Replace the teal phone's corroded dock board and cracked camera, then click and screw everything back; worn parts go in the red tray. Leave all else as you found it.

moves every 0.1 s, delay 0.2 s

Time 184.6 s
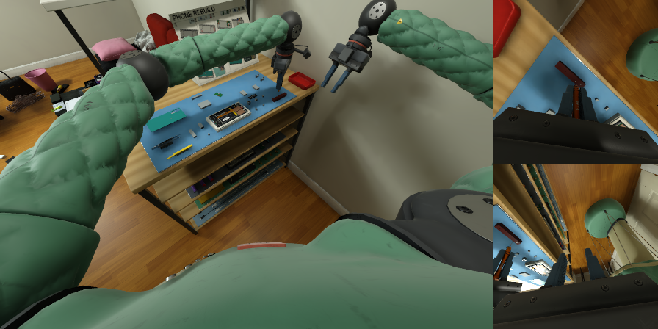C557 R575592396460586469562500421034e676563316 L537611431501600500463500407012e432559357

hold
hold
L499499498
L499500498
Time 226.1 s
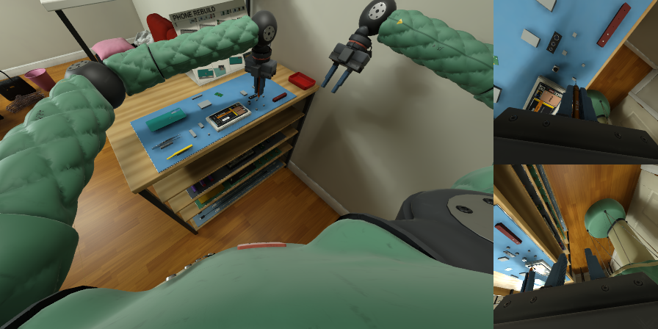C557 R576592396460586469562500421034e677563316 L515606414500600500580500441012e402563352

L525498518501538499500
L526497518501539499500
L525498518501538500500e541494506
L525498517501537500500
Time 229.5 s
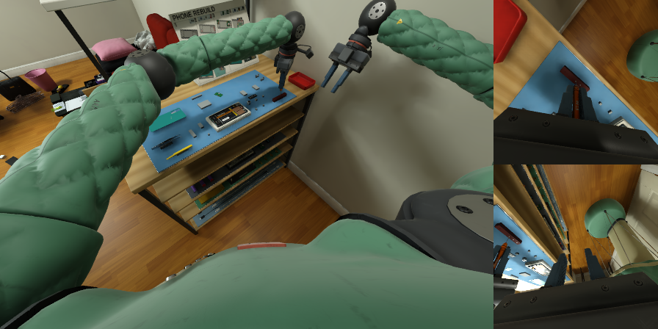C557 R575592396460586469562500421034e676563316 L540612433500600500464500407012e437559358

hold
L499497499501500500500
hold
hold
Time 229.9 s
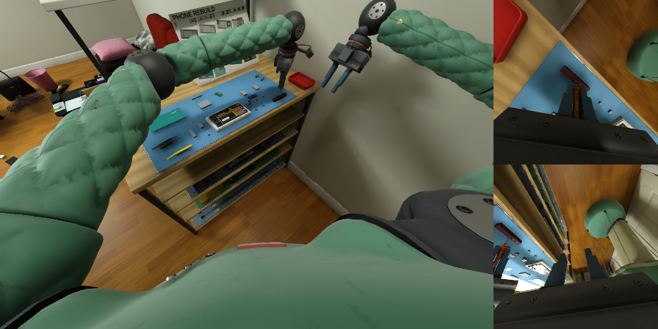C557 R575592396460586469562500421034e676563316 L540612433500600500464500407012e437559358

L500498498
hold
hold
hold
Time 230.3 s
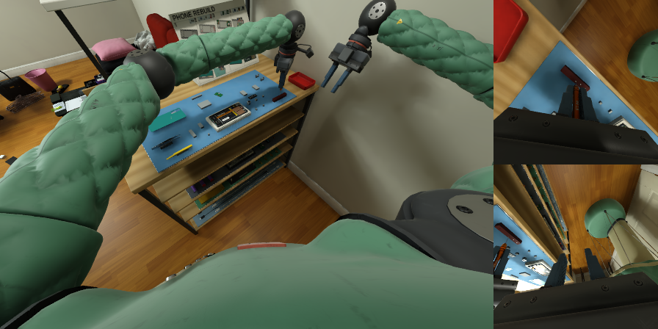C557 R575592396460586469562500421034e676563316 L540611433500600501464501407012e437559358

L499499499
L499500499
L499500498
hold
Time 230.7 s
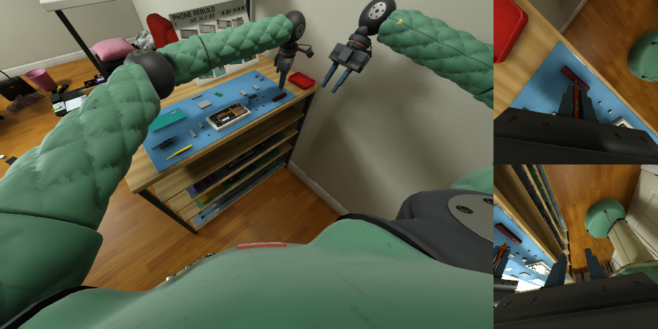C557 R575592396460586469562500421034e676563316 L540611433500600501464501407012e437559358

hold
hold
L499497499
L499496499
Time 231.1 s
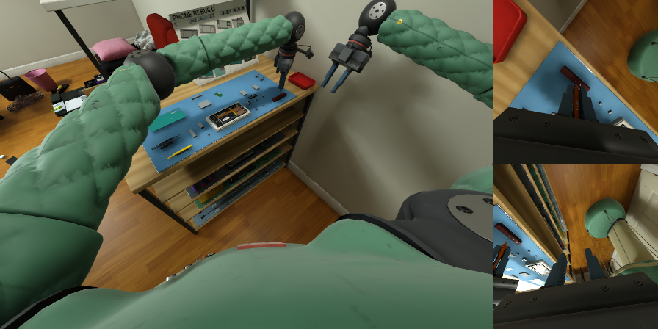C557 R575592396460586469562500421034e676563316 L540612433500600501464501407012e437559358

hold
hold
hold
hold
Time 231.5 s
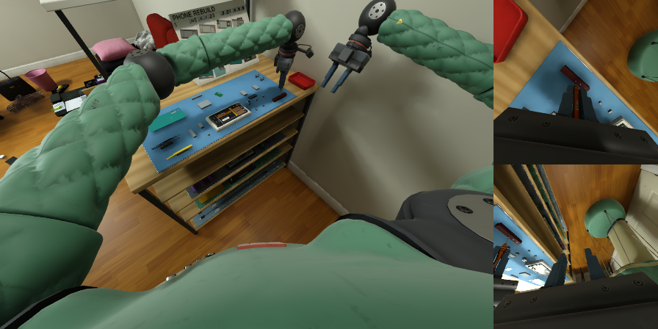C557 R575592396460586469562500421034e676563316 L540611433500600501464501407012e437559358

L500498499499500499500
hold
hold
hold
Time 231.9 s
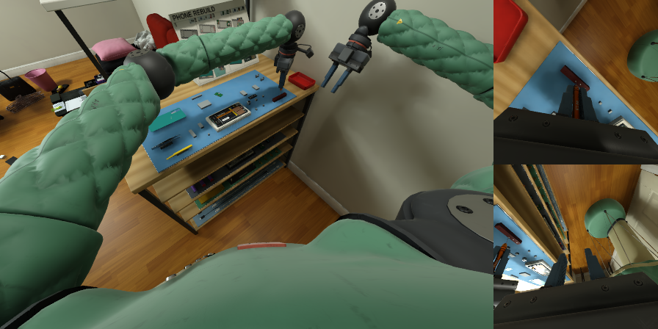C557 R575592396460586469562500421034e676563316 L540611433500600500464500407012e437559358

hold
L499499499
L499500499
L499500498
L499499498
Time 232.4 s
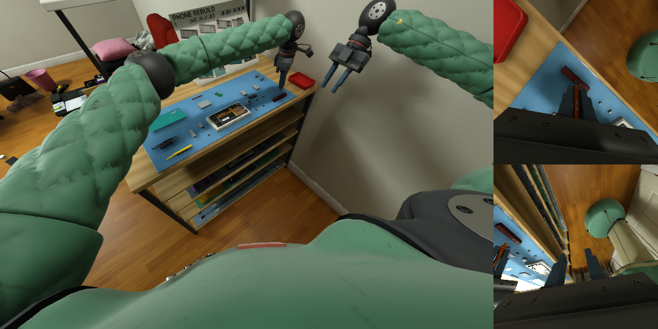C557 R575592396460586469562500421034e676563316 L540612433501600500464500407012e437559358

L499499499
hold
hold
L499497498
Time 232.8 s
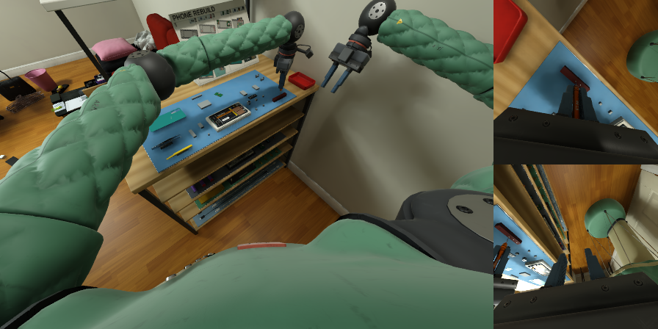C557 R575592396460586469562500421034e676563316 L540612433501600500464500407012e437559358

L499496498
hold
hold
hold
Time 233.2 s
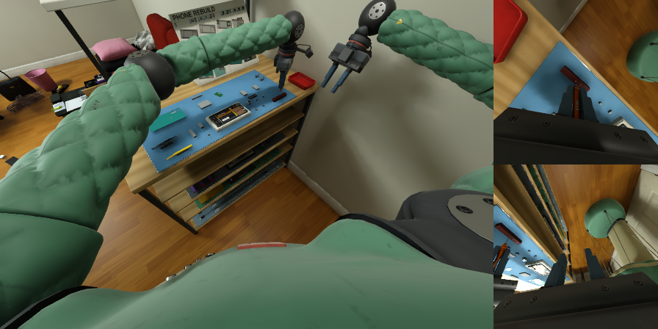C557 R575592396460586469562500421034e676563316 L540612433501600500464500407012e437559358

L500498499
L500498499500500501500
L500498499
hold
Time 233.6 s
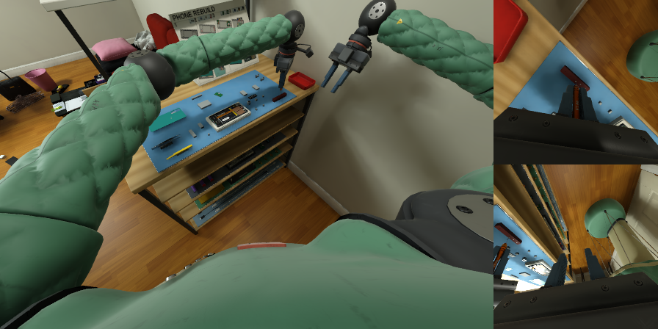C557 R575592396460586469562500421034e676563316 L540611433501600500464500407012e437559358

hold
L499499498
L499500499
L499500499
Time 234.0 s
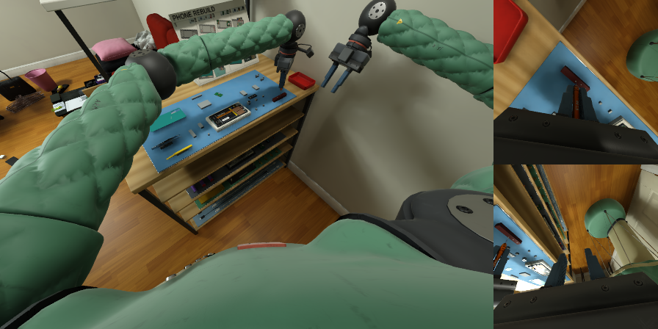C557 R575592396460586469562500421034e676563316 L540611434500600500464500407012e438559358

hold
L499499498
hold
hold
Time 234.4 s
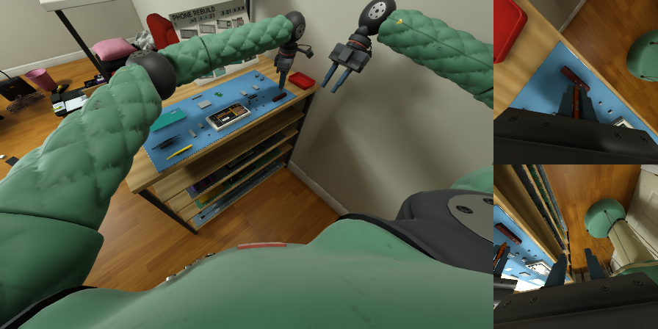C557 R575592396460586469562500421034e676563316 L540612434500600500464500407012e438559358

hold
L499497499
L499496499
hold
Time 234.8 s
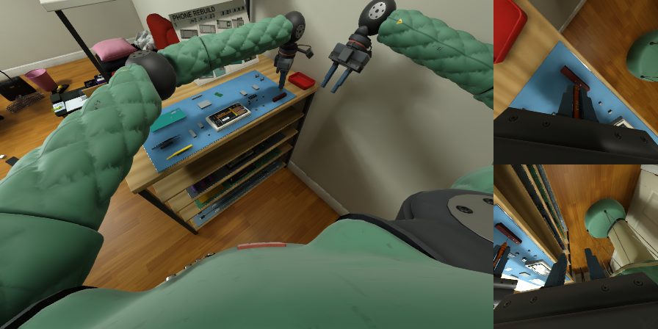C557 R575592396460586469562500421034e676563316 L540612434500600500464500407012e438559358

hold
hold
L500498498500500499500
hold
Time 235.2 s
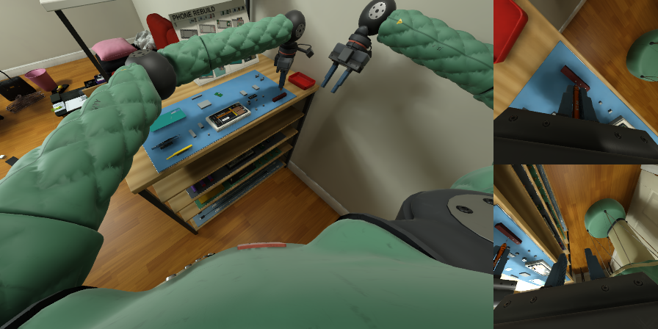C557 R575592396460586469562500421034e676563316 L540611434500600500464500407012e438559358

hold
L499498499
hold
L499498498501500500500
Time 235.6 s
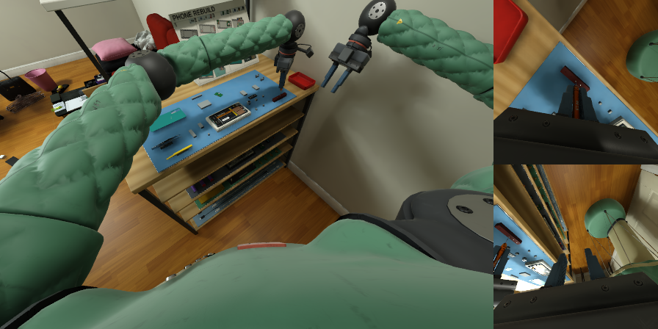C557 R575592396460586469562500421034e676563316 L540611433500600500464500407012e438559358

hold
L499498499
hold
hold
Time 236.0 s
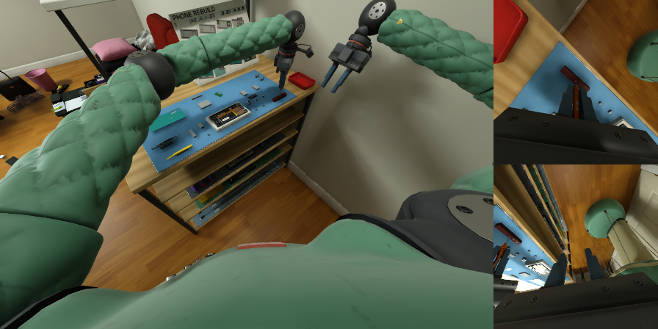C557 R575592396460586469562500421034e676563316 L540611433500600500463500407012e437559358

L500498499499500500500
hold
hold
hold
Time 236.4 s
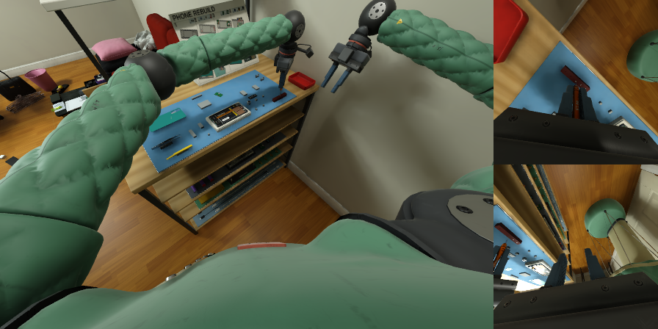C557 R575592396460586469562500421034e676563316 L540611434500600500464500407012e438559358

L499499498
L499500499
L499500499
hold
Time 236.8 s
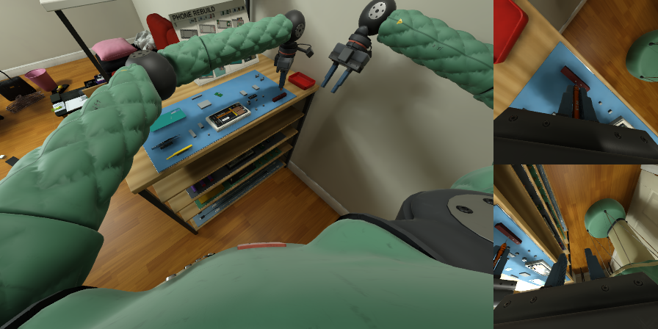C557 R575592396460586469562500421034e676563316 L540612434500600499464499407012e438559358

L499499498
hold
hold
hold
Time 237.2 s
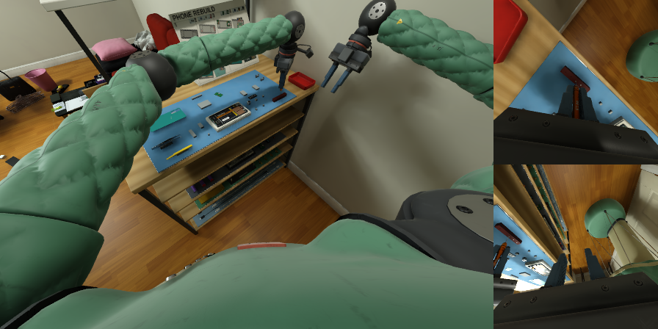C557 R575592396460586469562500421034e676563316 L540612434500600499464499407012e438560358

L499498499
L499496499
hold
hold
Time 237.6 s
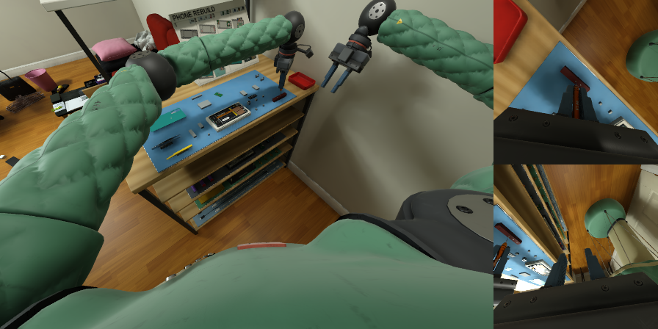C557 R575592396460586469562500421034e676563316 L540612434500600499464499407012e438560358

hold
L500498498501500501500
hold
hold
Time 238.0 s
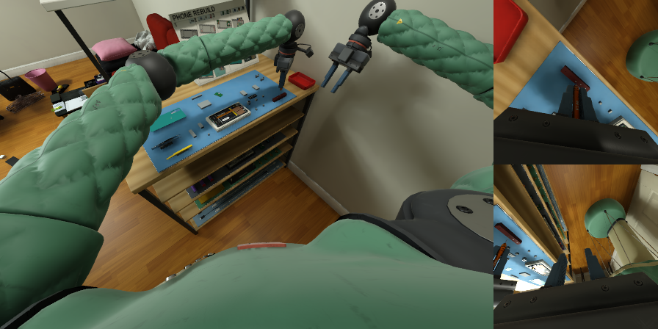C557 R575592396460586469562500421034e676563316 L540611434500600499464499407012e438559358

hold
hold
hold
L499498498501500499500
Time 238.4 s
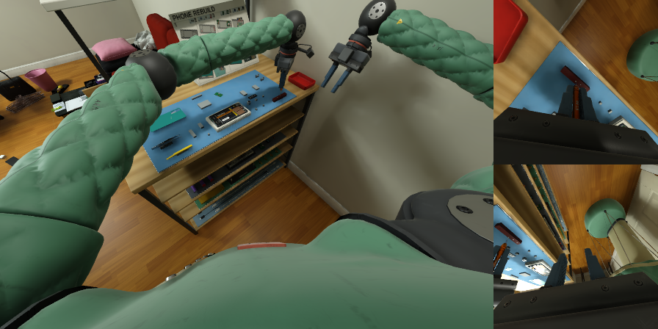C557 R575592396460586469562500421034e676563316 L540611433499600500463500407012e438559358

hold
hold
hold
hold
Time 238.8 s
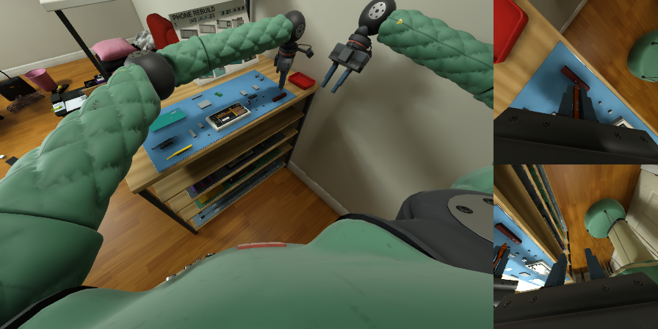C557 R575592396460586469562500421034e676563316 L540611433500600501463501407012e437559358

L500498499
hold
hold
hold
L499499498
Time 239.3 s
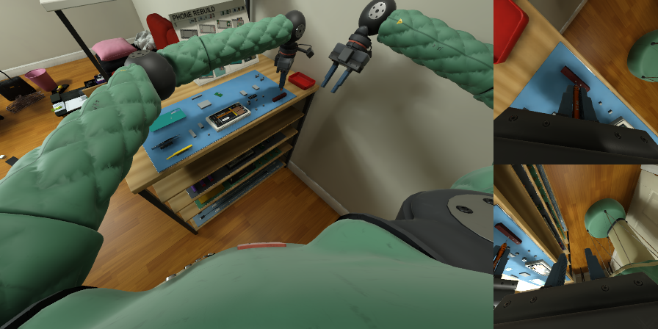C557 R575592396460586469562500421034e676563316 L540611433500600501463501407012e437559358

L499500498
L499500499
hold
L500499499
hold
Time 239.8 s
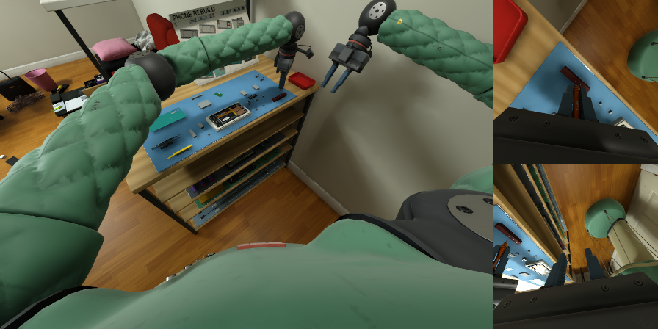C557 R575592396460586469562500421034e676563316 L540612433500600501464501407012e437560358

hold
L499498498
hold
L499499499
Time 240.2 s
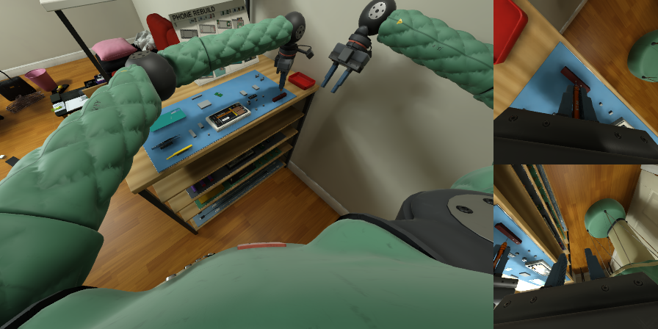C557 R575592396460586469562500421034e676563316 L540612433500600501463501407012e437560358

L499500499
hold
L499499498
hold
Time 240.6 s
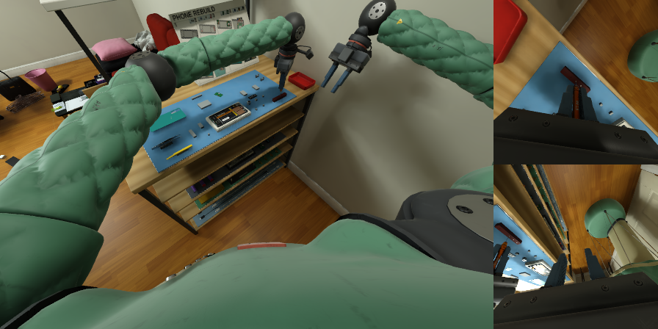C557 R575592396460586469562500421034e676563316 L540613433500600501463501407012e437560358

hold
L500499500
L500499501
L501499501
L501499501
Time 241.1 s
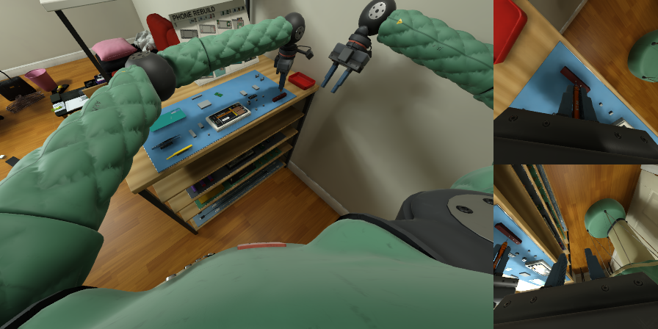C557 R575592396460586469562500421034e676563316 L540613434500600501463501407012e438560358

L500498501
L500498501
hold
L499498499
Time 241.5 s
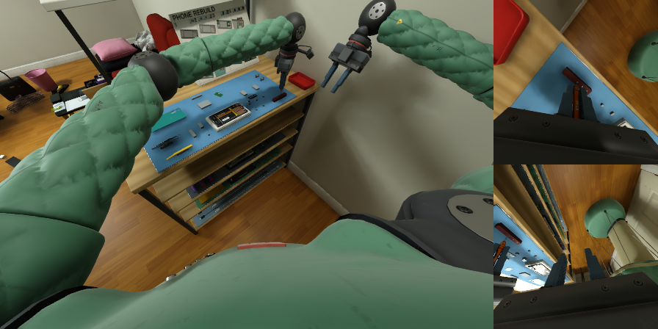C557 R575592396460586469562500421034e676563316 L541613434500600501463500407012e439560358

hold
hold
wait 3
L499492499
L499486498
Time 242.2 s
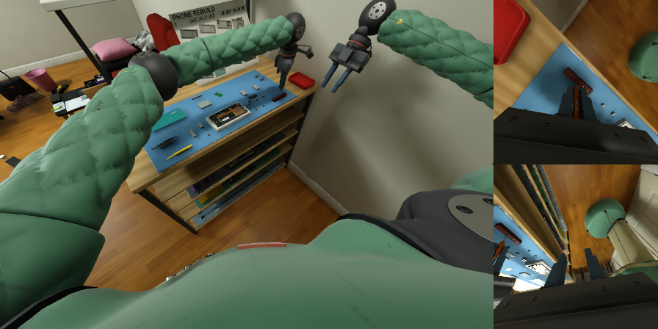C557 R575592396460586469562500421034e676563316 L541613435500600501463501407012e439560358

L497483496500503500500e506492500
L493483494500507500500
L485488489500515500500
L478495482500524500500
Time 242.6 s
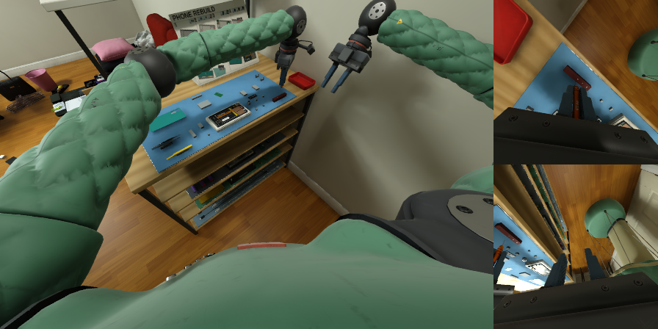C557 R575592396460586469562500421034e676563316 L540608434500600501461501408012e438558358

L470498478499532500500
L466498475499536500500e465504496
L464499473499538500500e463500495
L464499472500539500500
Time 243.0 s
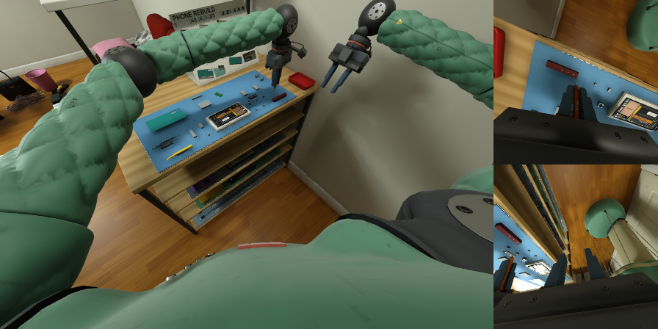C557 R575592396460586469562500421034e676563316 L530606427500600501428501430012e426557357

L465499473500539501500
L464498473499539501500
L465499473499539500500
L464499473499539500500e464501488
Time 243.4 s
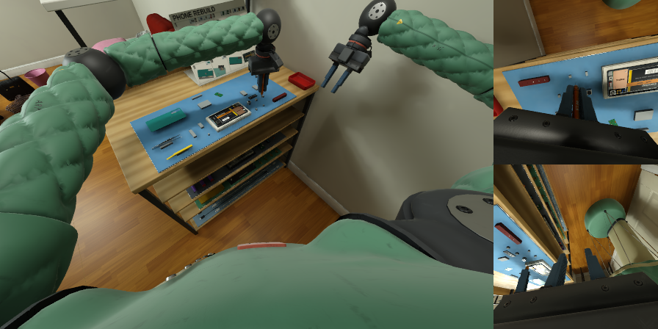C557 R575592396460586469562500421034e677563316 L515606416500600501402500481012e406556354

L466498474499537500500
L467498475500535500500
L473499479500529500500
L479499484499522501500
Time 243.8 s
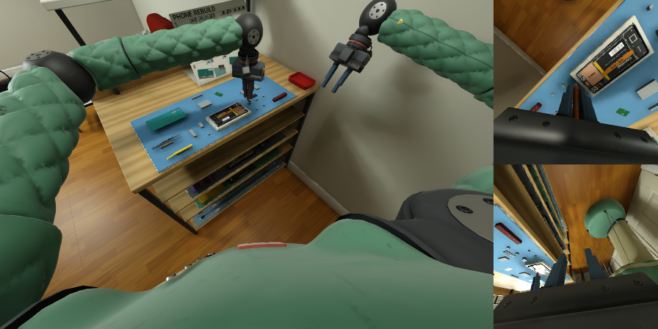C557 R576592396460586469562500421034e677563316 L500606405501600501407500537012e389556348

L488502490499514501500
L493506494500508500500
L497507496
L498505498500501500500
